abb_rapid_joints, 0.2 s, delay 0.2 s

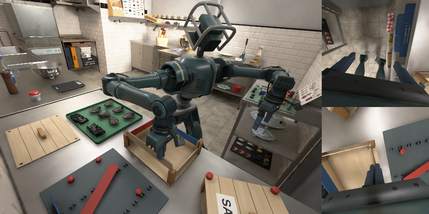R joints 67 95 -60 110 -86 93 1, 346 -477 112, 3 1 -100, 24 -97 0, 3. L joints 99 19 -86 89 -82 97 -109, 463 36 153, 0 0 -100, 0 -100 0, 110. Torso joints 383. Base. Camera 636 -716 543, -69 52 -51, 56 82 8
T_ROB_R: MoveAbsJ [66.8,94.8,-60.4,109.5,-85.9,93.4,1.5], vmax, fine, tool0;
T_ROB_R: g_MoveTo 2.7;
T_ROB_L: MoveAbsJ [98.7,18.9,-86.4,88.9,-81.8,96.5,-109.2], vmax, fine, tool0;
T_ROB_L: g_MoveTo 110.0;
Set_torso [382.6];
Set_base [0.0,0.0,0.0];

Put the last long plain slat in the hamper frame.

T_ROB_R: MoveAbsJ [66.0,95.0,-61.1,109.7,-86.3,92.0,1.5], vmax, fine, tool0;
T_ROB_R: g_MoveTo 0.0;
Set_base [0.1,0.0,0.0];
